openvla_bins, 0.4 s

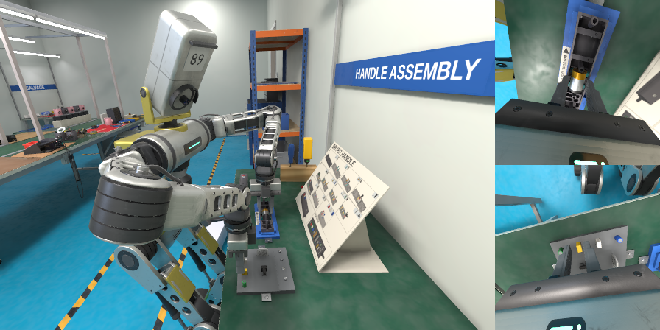R -19 272 637, 5 93 35, 0 -35 94, 23. L 69 171 883, 4 93 35, 100 -4 -1, 32. Base. Camera 524, -4 -94 -35

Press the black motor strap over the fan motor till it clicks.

128 128 128 128 128 128 54 145 87 160 118 86 106 74 128 128 128
